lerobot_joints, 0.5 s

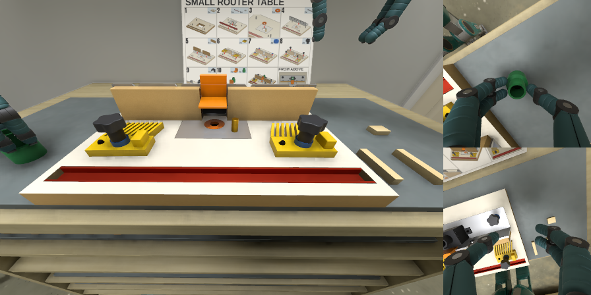R joints 98 66 -61 99 -84 98 -20, 509 -210 179, 0 0 -100, -25 -97 0, 60, tips 0 -39 145, 12 38 146, -12 38 147. L joints 116 94 -113 128 -89 63 113, 379 323 55, 0 0 -100, 52 86 0, 31, tips 0 24 146, 12 -24 147, -12 -24 147. Torso joints 431. Base. Head 0 38. Camera 189 0 178, 79 0 -62, 0 -100 0
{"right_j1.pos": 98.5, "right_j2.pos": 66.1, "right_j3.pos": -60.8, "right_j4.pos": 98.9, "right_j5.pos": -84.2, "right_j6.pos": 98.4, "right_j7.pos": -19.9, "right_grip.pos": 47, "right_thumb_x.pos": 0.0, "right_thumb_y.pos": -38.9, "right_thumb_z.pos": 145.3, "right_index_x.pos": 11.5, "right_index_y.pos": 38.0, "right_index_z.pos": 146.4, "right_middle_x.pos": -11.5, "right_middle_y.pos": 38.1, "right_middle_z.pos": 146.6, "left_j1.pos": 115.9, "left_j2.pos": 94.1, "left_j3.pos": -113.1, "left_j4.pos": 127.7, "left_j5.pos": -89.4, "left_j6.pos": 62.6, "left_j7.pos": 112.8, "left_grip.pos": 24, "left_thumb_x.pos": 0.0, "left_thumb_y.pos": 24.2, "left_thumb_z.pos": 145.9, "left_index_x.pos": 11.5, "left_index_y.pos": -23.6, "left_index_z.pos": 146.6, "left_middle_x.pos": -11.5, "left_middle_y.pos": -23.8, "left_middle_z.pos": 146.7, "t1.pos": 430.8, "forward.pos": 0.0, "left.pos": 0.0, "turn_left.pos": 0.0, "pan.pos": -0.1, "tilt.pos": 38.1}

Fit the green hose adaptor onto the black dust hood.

{"right_j1.pos": 98.4, "right_j2.pos": 66.1, "right_j3.pos": -60.8, "right_j4.pos": 98.9, "right_j5.pos": -84.2, "right_j6.pos": 98.4, "right_j7.pos": -19.9, "right_grip.pos": 48, "right_thumb_x.pos": 0.0, "right_thumb_y.pos": -39.1, "right_thumb_z.pos": 145.2, "right_index_x.pos": 11.5, "right_index_y.pos": 38.4, "right_index_z.pos": 146.4, "right_middle_x.pos": -11.5, "right_middle_y.pos": 38.2, "right_middle_z.pos": 146.6, "left_j1.pos": 115.9, "left_j2.pos": 94.1, "left_j3.pos": -113.1, "left_j4.pos": 127.7, "left_j5.pos": -89.4, "left_j6.pos": 62.7, "left_j7.pos": 112.8, "left_grip.pos": 5, "left_thumb_x.pos": 0.0, "left_thumb_y.pos": 19.3, "left_thumb_z.pos": 145.7, "left_index_x.pos": 11.5, "left_index_y.pos": -19.4, "left_index_z.pos": 146.8, "left_middle_x.pos": -11.5, "left_middle_y.pos": -15.6, "left_middle_z.pos": 146.7, "t1.pos": 430.8, "forward.pos": -0.1, "left.pos": 0.1, "turn_left.pos": 0.0, "pan.pos": -0.1, "tilt.pos": 38.0}
